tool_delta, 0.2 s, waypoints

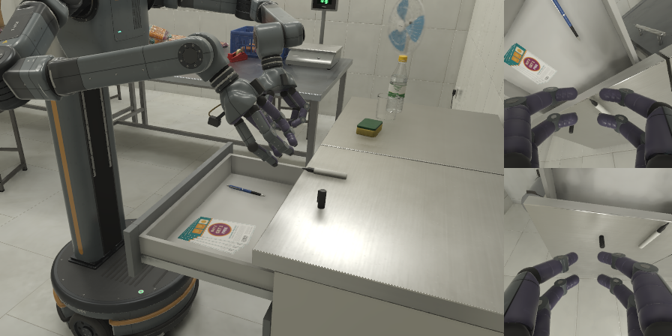R 74 371 857, 65 74 -17, 23 2 97, 32, tips 22 -25 176, 22 26 176, -22 26 176, -22 -26 176. L 103 439 1148, 20 91 -35, 87 0 49, 31, tips 22 25 156, 22 -25 156, -22 -25 156, -22 25 156. Camera 670, 1 44 90, 100 -3 0

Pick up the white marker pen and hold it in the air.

R489520544500500500501t500500500i500500500m500500500r500500500 L458510530485494471501t500500500i500500500m500500500r500501500
